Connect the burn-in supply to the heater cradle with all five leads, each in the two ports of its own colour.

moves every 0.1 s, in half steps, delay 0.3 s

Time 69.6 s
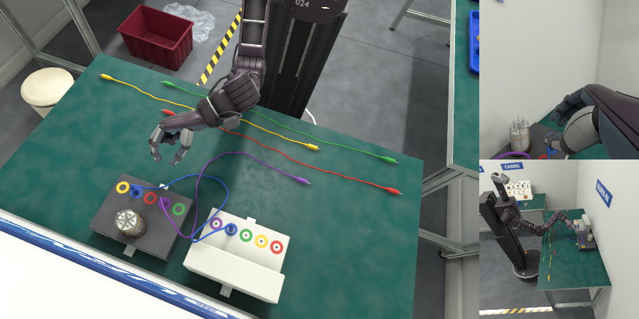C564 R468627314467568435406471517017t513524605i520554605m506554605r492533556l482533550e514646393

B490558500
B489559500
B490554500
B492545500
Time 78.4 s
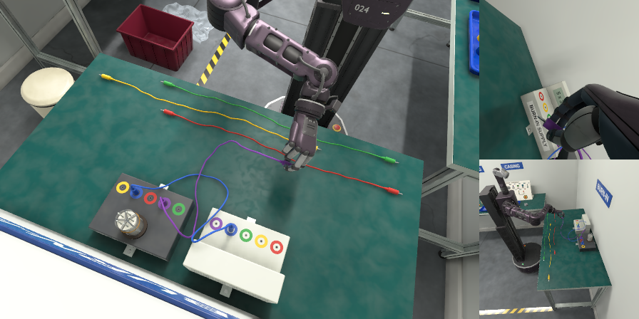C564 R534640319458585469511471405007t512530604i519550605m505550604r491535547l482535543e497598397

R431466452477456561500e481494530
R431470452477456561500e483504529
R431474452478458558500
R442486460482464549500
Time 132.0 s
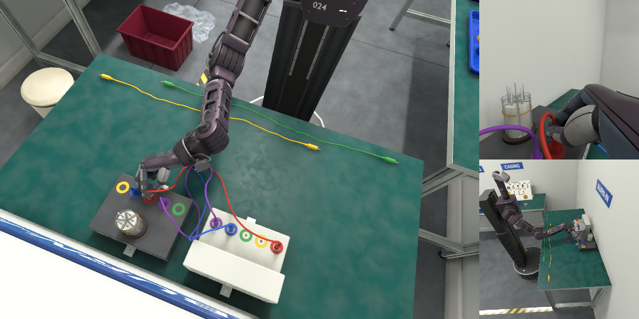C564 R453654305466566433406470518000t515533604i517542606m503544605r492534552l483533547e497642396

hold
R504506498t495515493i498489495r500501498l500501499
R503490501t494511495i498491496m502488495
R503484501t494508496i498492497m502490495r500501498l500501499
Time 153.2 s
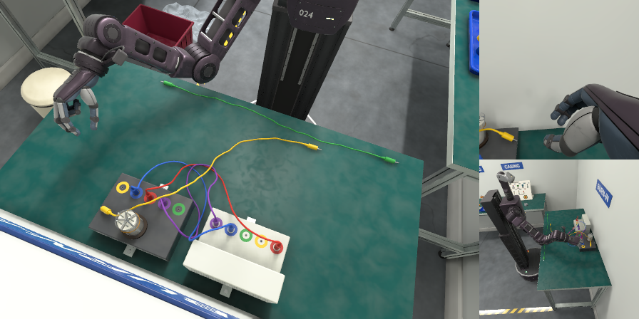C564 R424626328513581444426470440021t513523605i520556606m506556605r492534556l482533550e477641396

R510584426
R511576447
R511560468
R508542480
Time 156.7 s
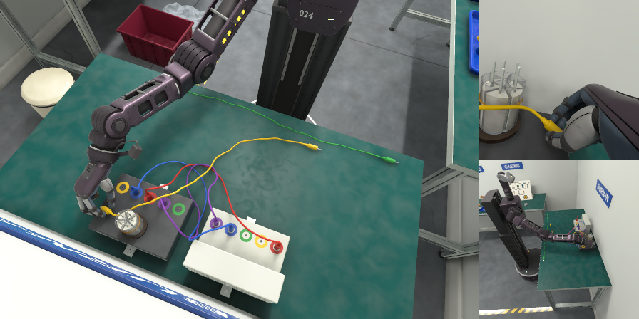C564 R430658296516588455436474427011t513527605i520550606m506551605r492534556l482533550e478632386

Rt502521492i498491496m499493496r500500497l500500498
R504498503t503526489i497488495m499490495
Rm499490495
Ri497487495m499489495r500500498l500500498
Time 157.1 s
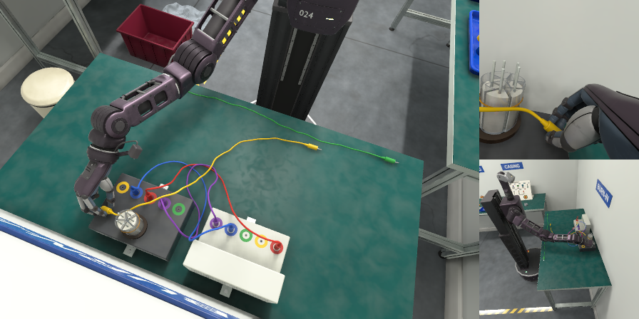C564 R430658296515588455436474427008t512528605i520549606m505550605r492534555l482533550e478632386

Rr500500498
Rr500500498l501500498
hold
Rr500500498l500501498
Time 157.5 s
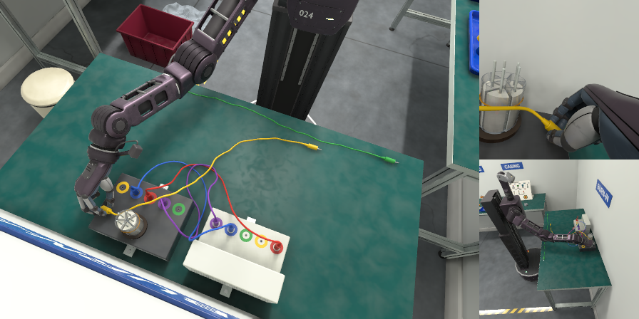C564 R430658296515588455436474428007t512530604i520549606m505549605r492534552l482533547e478632386

hold
hold
Ri498486494r500501498l500501498
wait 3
R503492501r499501499
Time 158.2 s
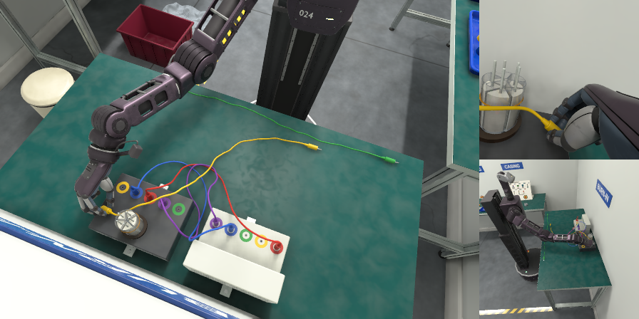C564 R430658296515588455436474427007t512529604i520549606m505549605r492534549l482534544e478632386

R504480503
R503468505495502498500
R504462507487508493500
R506462513478518487500
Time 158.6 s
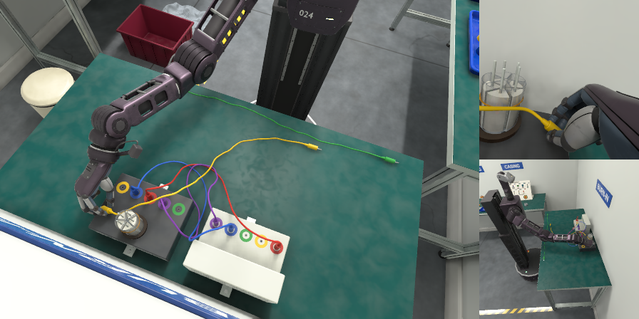C564 R430658296516588455436474427007t512529605i521548606m505549605r492535548l482535543e478632386

R508462516465530480500
R508464521456538475500
R509466527453540472500
R510468529453540472500e561550519
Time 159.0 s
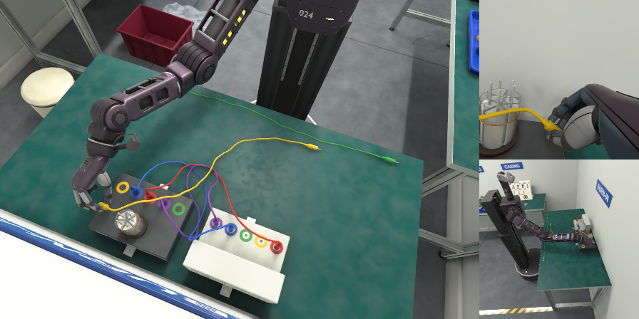C564 R430652297517584448432472433007t512529605i521548606m505549605r491535547l482535543e479635388

R513470529450542472500e556546523
R514470529450542472500t505524489i496486494r500501499e557540520
R517472529450540472500
R517478534450540472500e594520486
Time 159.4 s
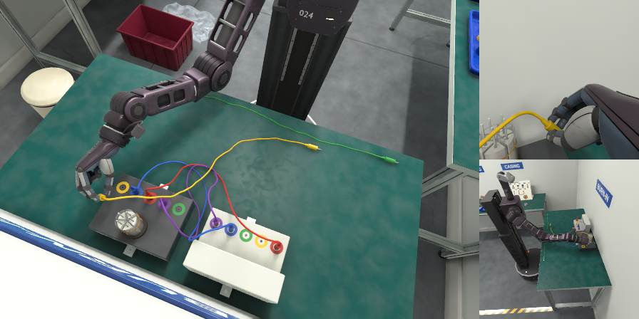C564 R432644300513562422413470462007t512529605i521548606m505549605r491535547l482535543e490645391

R521488537450542472500e601512483
R520498535455540473500e589506486
R517506529461534477500e578498485
R513516522471524483500e556498492
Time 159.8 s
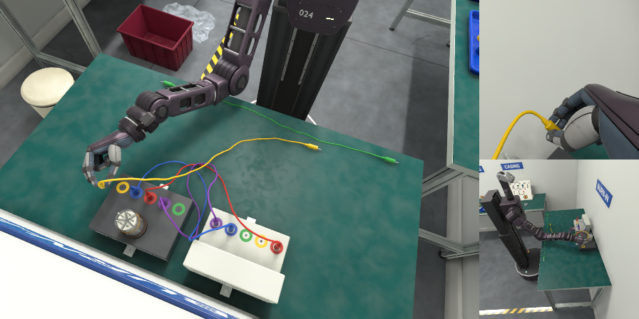C564 R433638305498532405402481495007t512529604i519548606m505549605r491536547l482535543e503652392

R509526513e529502503
R506526508495504498500e508508512
Re500506509
hold
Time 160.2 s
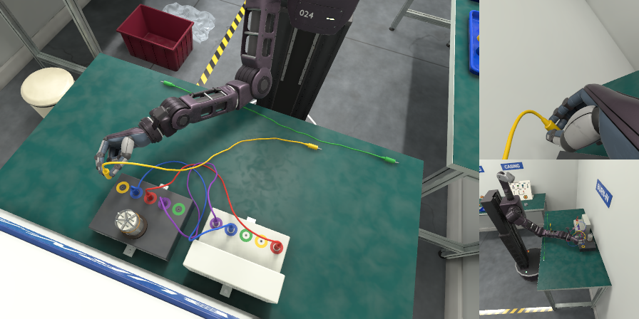C564 R436638311479508403402498521007t513529604i519548606m504549605r491536547l482535543e518652390

R503498501500500500500
hold
hold
R500514500502500499500
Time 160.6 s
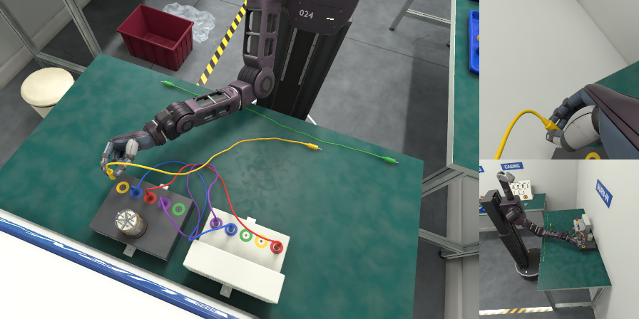C564 R436642312478506403403500522007t513529604i519548606m504549605r491536547l482535543e519653392

R500530500505500497500t503524490e492506511
R500544500508500498500e488510515
R501546502508500498500e488510517
R501540502e490508512
R503532501e495504507
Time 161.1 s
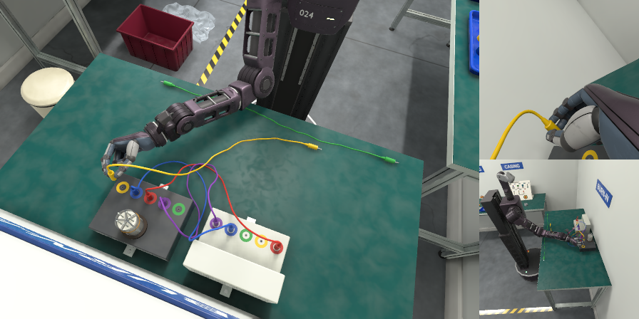C564 R436645312478507403403500523007t513529604i519548606m504549605r491536547l482535543e519654392

R503524501e496504504
R501516502e496502504
R501512502e496502504
R500508500e495502503
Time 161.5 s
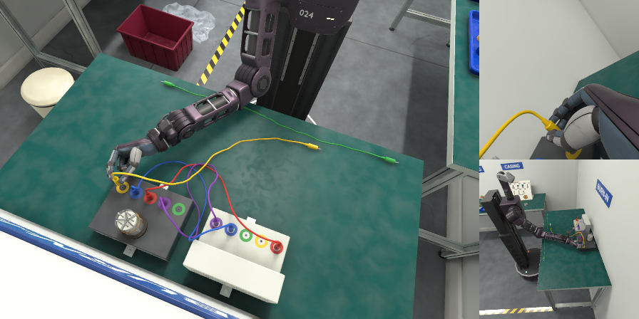C564 R436653312478511403403500523007t512529604i519548606m504549605r491536547l482535543e517655395

R502508499e495502503
R502506499e497502504
R503504501
hold
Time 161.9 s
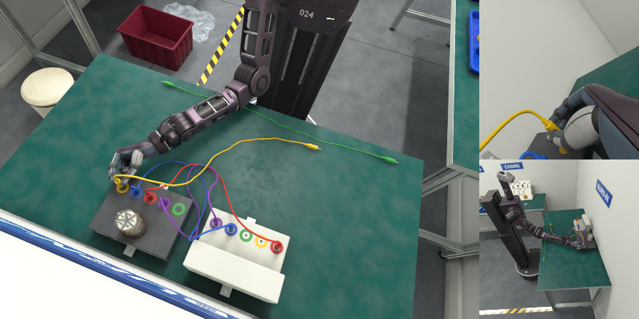C564 R436656312478511403403500523007t512529604i519548606m504549605r491536547l482535543e517656395

hold
R501500497516500496500e482504509
R500500496532500493500e462508519
R502504499538500492500e454508523
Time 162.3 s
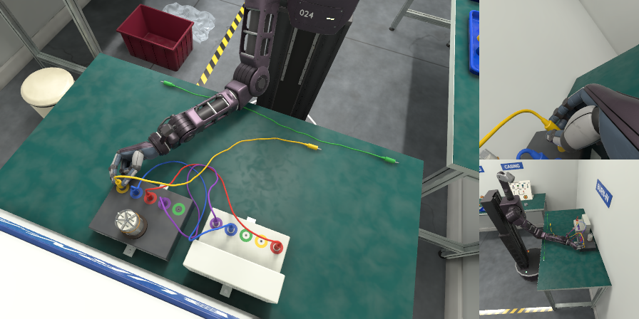C564 R436657312478511403403500523007t512529605i519548606m504549605r491536547l482535543e516656396

R504508503534500492500e458506519
R504508503e473502513
R503506501510500497500t501524489m500491495
hold
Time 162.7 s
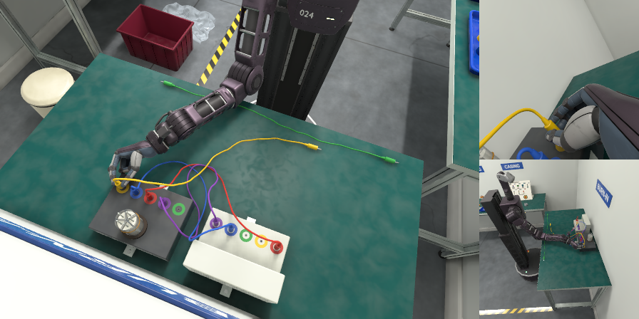C564 R435657312478527406403500523007t513529605i519548606m504548605r491536547l482535543e511657398

hold
hold
R502500499t500512496i499492497m500496498
R502496499503500501500t500499500i500499500m500499500e489502505
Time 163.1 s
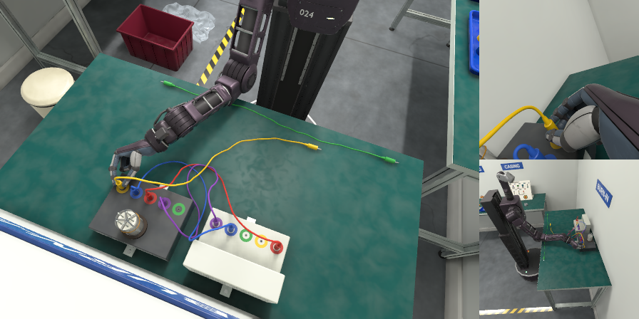C564 R436658312479536409403500523006t513529604i519549606m505548604r491536547l482535543e508657400

R501490497509500504500t500498500i500502500m500502500e477500507
R501484497521500510500t500496500i499504500m500504500e464496509
R504476494530500514500t500497500i499504500m500505500e454490506
R504472494538500517500m500503500e443484502
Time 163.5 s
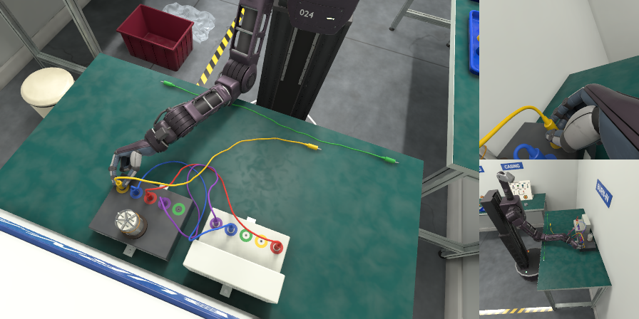C564 R436658312479536409403500523008t513528605i520549606m505548604r491536547l482535543e507657400

R504472494543500519500i500503500r500500501l500499501e444480495
R504472494543500519500i501501500m500501501r500498505l500498505e459476485
R504478494537500515500r500499504l500499504
R504480494530500512500r500499506l500499503
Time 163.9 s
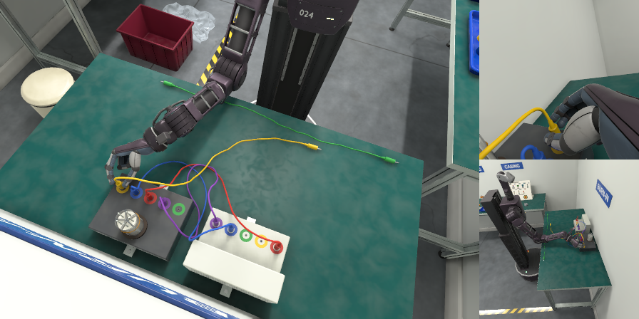C564 R436655312475550417403489523016t513525605i519553606m505553605r491536547l482535543e499656401

R504488498520500508500i500500499r500499504l500500501
Rt500501500r500499504l500500501
Rr500500502l501500501
Rr500500501l501500501
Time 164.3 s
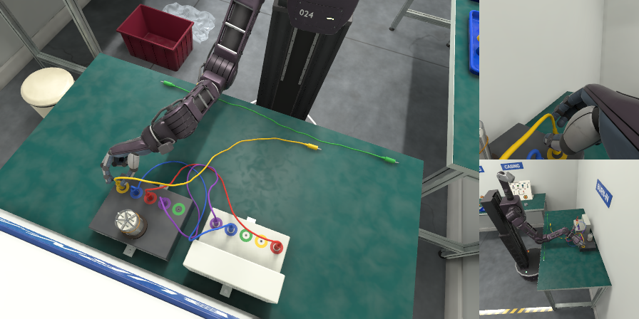C564 R436651311469566432405473518017t513524605i520554606m505554605r491535551l482533547e493652398

Rl501500501
R502500499t500506500i501496501m500494500l500500502
R502502499
R503502501i500495500m500494500
R503502501t500506500i500493500m500494500
